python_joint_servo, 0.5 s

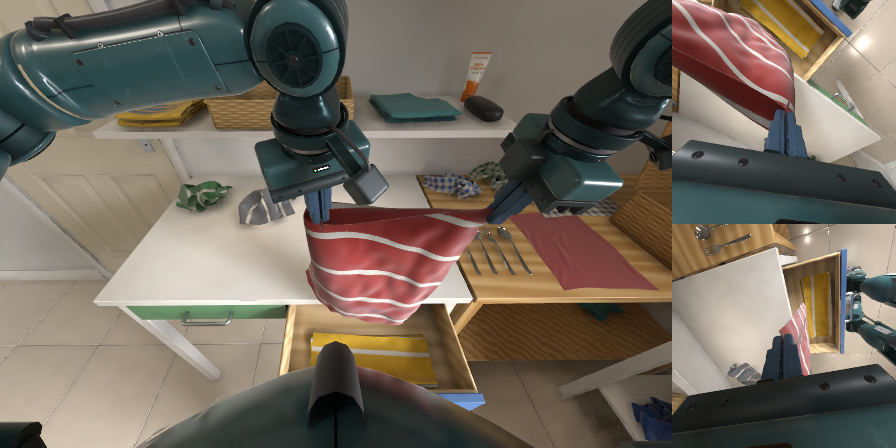R joints 95 63 -66 127 100 -102 -25, 373 -231 1182, 22 8 -97, -97 0 -22, 2. L joints 107 21 -80 114 97 -100 -64, 371 24 1185, 24 0 -97, -36 93 -9, 2. Torso joints 471. Base. Head 0 43. Camera 112 0 1404, 73 0 -68, 0 -100 0
right.servo_j([1.661, 1.100, -1.146, 2.210, 1.742, -1.780, -0.445])
right.gripper.move(0.002)
left.servo_j([1.870, 0.359, -1.390, 1.981, 1.699, -1.737, -1.123])
left.gripper.move(0.002)
torso.move(0.471)
base.move(0.000, 0.000, 0.000)
head.move(0.000, 0.750)

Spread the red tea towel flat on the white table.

right.servo_j([1.661, 1.101, -1.145, 2.211, 1.742, -1.780, -0.445])
right.gripper.move(0.000)
left.servo_j([1.841, 0.419, -1.361, 2.002, 1.716, -1.685, -0.919])
left.gripper.move(0.000)
head.move(0.002, 0.748)
